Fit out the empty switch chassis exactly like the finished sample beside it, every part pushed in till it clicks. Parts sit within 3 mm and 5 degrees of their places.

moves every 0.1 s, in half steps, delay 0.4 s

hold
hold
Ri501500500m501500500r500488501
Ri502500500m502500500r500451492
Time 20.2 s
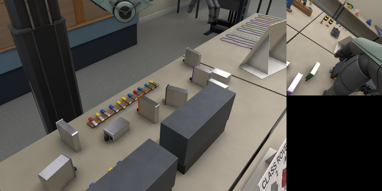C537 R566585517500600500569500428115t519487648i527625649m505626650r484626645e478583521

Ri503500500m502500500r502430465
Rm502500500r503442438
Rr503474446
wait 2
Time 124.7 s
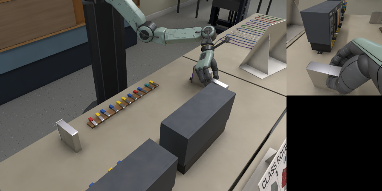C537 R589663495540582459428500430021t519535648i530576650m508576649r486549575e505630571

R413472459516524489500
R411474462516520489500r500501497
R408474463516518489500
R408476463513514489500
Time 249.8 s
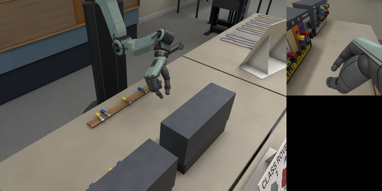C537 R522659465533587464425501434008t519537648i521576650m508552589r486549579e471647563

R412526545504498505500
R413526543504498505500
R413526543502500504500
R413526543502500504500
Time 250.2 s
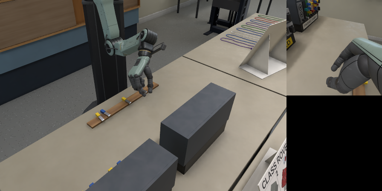C537 R502664475532589466426501433008t519537648i521576650m508552589r486549579e457654575

R422524539502500504500
R435522533502500504500
R461514518
R487504506
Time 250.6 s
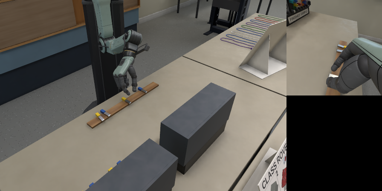C537 R483670485530590469427500432008t519537648i521576650m508552589r486549579e444657589

hold
hold
R506512490
R510522480502500501500
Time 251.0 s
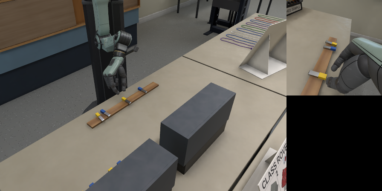C537 R471673490528591470427500431008t519537648i521576650m508552589r486549579e436657600

R510526480
R508526486
R504526493
R501520498
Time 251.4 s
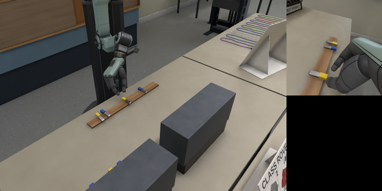C537 R472675489528591470427500432008t519537648i521576650m508552589r486549579e436657600

R500512500
hold
hold
Rt500502500i500497500
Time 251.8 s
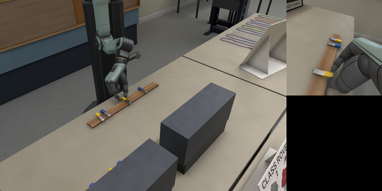C537 R474681486527592471427500431008t519537648i521576650m508552589r486549579e437657598

Rt500503500i501496500
Ri501495500
Rt500504500i501495500
Rt500504500i500496500
Rt500505500i500495500
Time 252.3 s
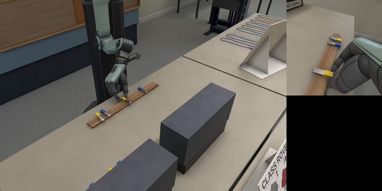C537 R474681486528591471427500431006t520538648i521574650m508552589r486549579e437657599

Rt500504499i500497499
Rt501510497i502491497m500500497r500500498
Rt502517494i503485494m500500496r500500496
Rt502518494i503484494
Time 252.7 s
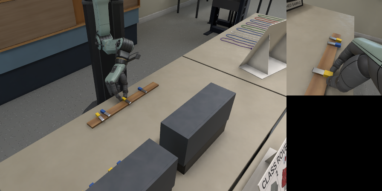C537 R474681487528591471427500431003t520539649i522569650m508552589r486549579e437657599

R501498498t501518494i502483493m500500496r500500497
R501488498m500500496r500500497
R501474498m500500496r500500497
R502458497i503483494m500500496r500501497
